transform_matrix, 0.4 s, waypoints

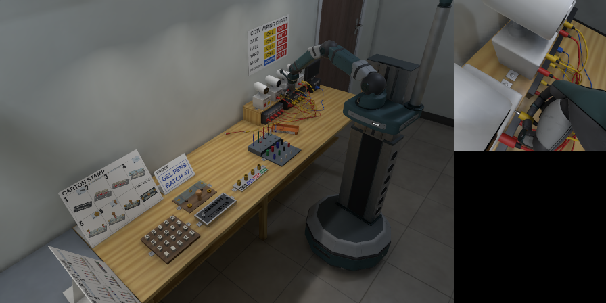R -33 -672 130, 57 -19 -80, -82 -8 -57, 2, tips 18 33 107, 19 54 109, 7 45 63. Base. Camera 1562 763 1243, -48 -65 -59, -77 63 -6
matrix: -0.050 -0.820 0.570 -0.033 -0.978 -0.076 -0.195 -0.672 0.203 -0.567 -0.798 0.130; gripper: 0.002; thumb: 0.018 0.033 0.107; index: 0.019 0.054 0.109; middle: 0.007 0.045 0.063
base: 0.000 0.000 0.000

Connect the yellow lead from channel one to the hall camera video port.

matrix: -0.049 -0.819 0.572 -0.032 -0.979 -0.075 -0.191 -0.677 0.200 -0.569 -0.798 0.130; gripper: 0.000; thumb: 0.019 0.041 0.103; index: 0.021 0.042 0.100; middle: 0.007 0.045 0.065
